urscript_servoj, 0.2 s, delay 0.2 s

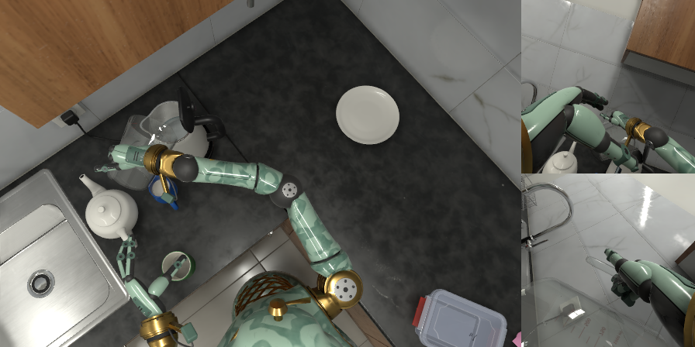R joints 101 13 93 60 -115 -29 17, 609 27 328, 62 20 -76, 54 60 59, 0, tips 55 80 67, 19 38 52, 4 39 47. L joints 171 50 67 143 65 60 -19, 347 57 456, 57 -76 -32, -82 -51 -26, 81, tips 13 10 103, 18 -89 104, 3 -89 105. Torso joints 725. Camera 203 -71 1191, 19 -14 -97, -61 -79 0
servoj([1.7714, 0.2307, 1.6199, 1.0488, -2.0089, -0.5006, 0.2919]) # right
rq_move(255) # right
set_thumb([0.055, 0.080, 0.067]) # right
set_index([0.019, 0.038, 0.052]) # right
set_middle([0.004, 0.039, 0.047]) # right
servoj([2.9814, 0.8792, 1.1749, 2.5021, 1.1424, 1.0467, -0.3246]) # left
rq_move(0) # left
set_thumb([0.013, 0.010, 0.103]) # left
set_index([0.018, -0.089, 0.104]) # left
set_middle([0.003, -0.089, 0.105]) # left
set_torso([0.725])

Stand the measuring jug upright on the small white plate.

servoj([1.8304, 0.3986, 1.5401, 1.6268, -2.2893, -0.7056, 0.3965]) # right
set_thumb([0.054, 0.080, 0.067]) # right
set_index([0.019, 0.039, 0.048]) # right
set_middle([0.004, 0.042, 0.044]) # right
servoj([2.9827, 0.8800, 1.1735, 2.4984, 1.1450, 1.0445, -0.3291]) # left
set_torso([0.724])
